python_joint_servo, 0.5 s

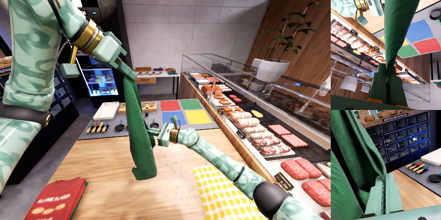R joints 46 10 -60 79 -79 32 -75, 479 157 1216, 18 98 -9, 98 -18 1, 3. L joints 83 38 -31 114 134 -137 -98, 438 172 1501, 53 -40 -75, 58 82 -2, 3. Torso joints 552. Base. Head 9 34. Camera 105 14 1608, 82 12 -57, 15 -99 0
right.servo_j([0.804, 0.171, -1.048, 1.378, -1.381, 0.567, -1.306])
right.gripper.move(0.003)
left.servo_j([1.456, 0.665, -0.540, 1.995, 2.334, -2.392, -1.702])
left.gripper.move(0.003)
torso.move(0.552)
base.move(0.000, 0.000, 0.000)
head.move(0.150, 0.600)

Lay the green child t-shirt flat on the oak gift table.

right.servo_j([0.988, 0.346, -1.251, 1.579, -1.726, 0.423, -0.768])
right.gripper.move(0.000)
left.servo_j([1.509, 0.722, -0.628, 1.999, 2.312, -2.339, -1.490])
left.gripper.move(0.000)
